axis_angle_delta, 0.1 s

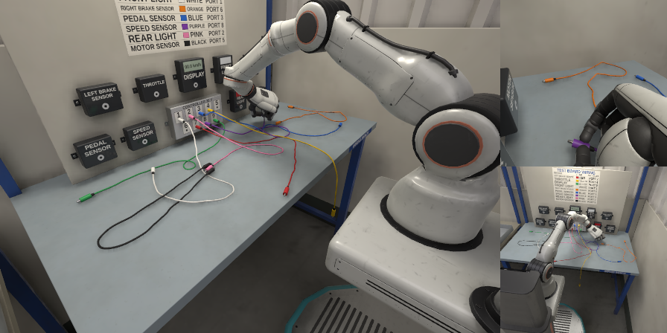R 771 -370 31, 39 -33 -86, -64 -77 1, 0, tips 23 52 154, 26 77 157, 9 65 88, -14 60 79, -31 60 72. Base. Camera 85 503 422, 57 -64 -52, -76 -65 -2

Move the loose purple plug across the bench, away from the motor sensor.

position: -2.8 -1.1 1.7; rotation: 0.01 0.00 -1.00 5.8; thumb: 0.2 1.4 -0.6; index: 0.2 -1.3 -0.7; middle: 0.0 0.0 0.0; ring: -0.1 0.1 -0.1; little: 0.0 0.1 -0.1
base: 0.0 0.0 0.0
